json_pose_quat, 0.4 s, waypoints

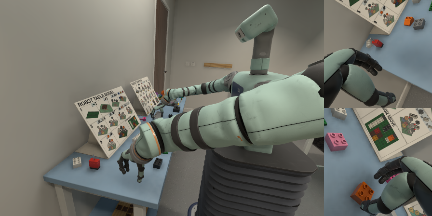R 529 -280 45, 1 0 -100, 91 41 0, 46, tips 13 10 104, 18 69 106, 4 69 105. L 444 372 132, 1 -1 -100, -91 42 -1, 46, tips 13 -10 104, 18 -68 105, 4 -69 105. Base. Camera 291 714 483, 19 -92 -33, -97 -22 5
{"right": {"position": [0.529, -0.280, 0.045], "rotation": [0.003, 0.544, 0.839, 0.001], "gripper": 0.046, "thumb": [0.013, 0.010, 0.104], "index": [0.018, 0.069, 0.106], "middle": [0.004, 0.069, 0.105]}, "left": {"position": [0.444, 0.372, 0.132], "rotation": [0.000, -0.539, 0.842, -0.005], "gripper": 0.046, "thumb": [0.013, -0.010, 0.104], "index": [0.018, -0.068, 0.105], "middle": [0.004, -0.069, 0.105]}, "base": [0.000, 0.000, 0.000]}

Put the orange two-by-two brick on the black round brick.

{"right": {"position": [0.530, -0.279, 0.019]}, "left": {"position": [0.445, 0.371, 0.132], "thumb": [0.013, -0.009, 0.104], "index": [0.018, -0.069, 0.105]}}
